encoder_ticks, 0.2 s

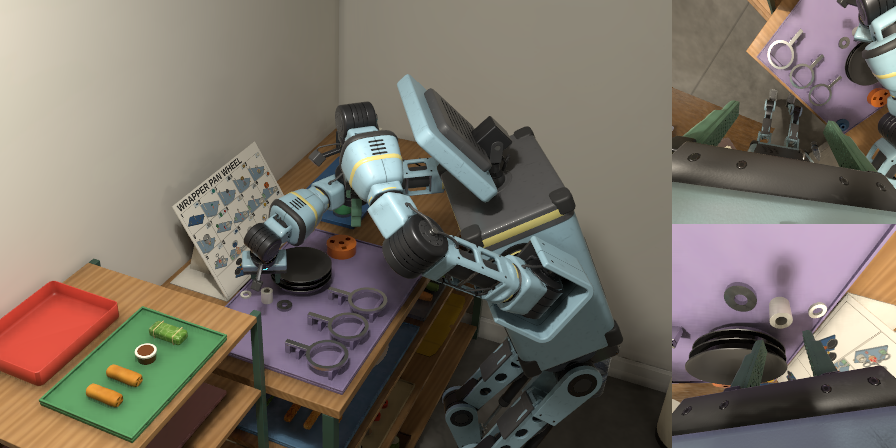R joints 113 5 -100 50 75 -101 -46, 632 -163 905, 0 -47 -88, 100 -1 0, 48. L joints 147 19 -76 84 -60 115 -104, 425 76 1266, 0 0 -100, 0 -100 0, 110. Torso joints 421. Base. Camera 573 1596 2193, -6 -84 -54, -100 7 0
3332,2110,913,2612,2898,902,1524,48,3718,2265,1187,3003,1363,3357,860,110,421,0,0,2048

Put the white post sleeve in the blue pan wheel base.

3315,2102,911,2595,2888,916,1523,48,3718,2264,1187,3002,1363,3358,860,110,420,0,0,2048
